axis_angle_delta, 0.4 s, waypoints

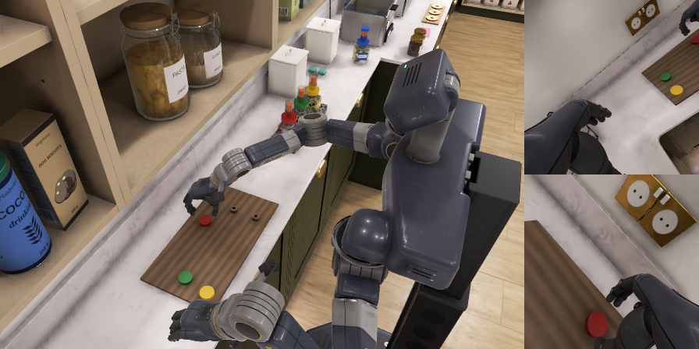R 593 44 63, 0 0 -100, 96 27 0, 53, tips 15 13 124, 24 81 125, 7 81 125, -10 40 66, -21 39 59. L 299 458 259, 0 0 -100, -100 0 0, 96, tips 15 12 123, 21 -106 124, 4 -106 125, -13 -107 122, -28 -104 102. Base. Camera 37 760 1047, 32 -66 -68, -90 -44 0

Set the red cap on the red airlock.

right position: 0.0 -0.2 -3.3; gripper: 5.3; thumb: 0.0 0.0 0.0; index: 0.0 0.0 0.0; ring: 0.0 0.0 -0.1; little: 0.0 0.0 0.0
left position: 0.0 0.0 0.0
base: 0.0 0.0 0.0
